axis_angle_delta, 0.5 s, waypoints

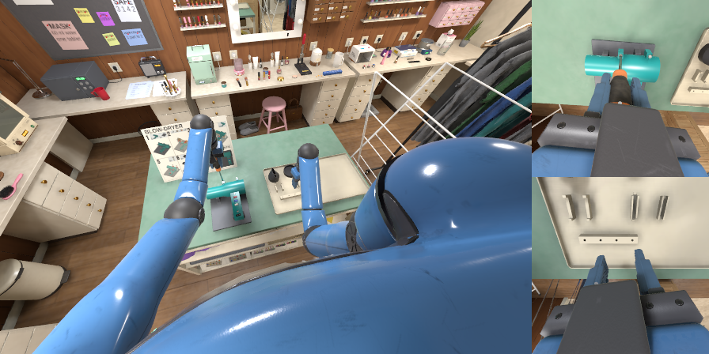R 440 -370 122, 0 0 -100, 0 -100 0, 42. L 639 -36 221, 0 0 -100, -30 -95 0, 30. Base. Camera 94 -30 860, 50 -23 -83, -42 -91 0

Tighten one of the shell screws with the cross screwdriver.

right position: 0.1 0.0 0.0; rotation: 0.93 -0.10 0.34 0.3
left position: -0.2 -0.3 -0.2; rotation: 0.00 0.00 -1.00 63.3; gripper: 0.0
base: 0.0 0.0 0.0
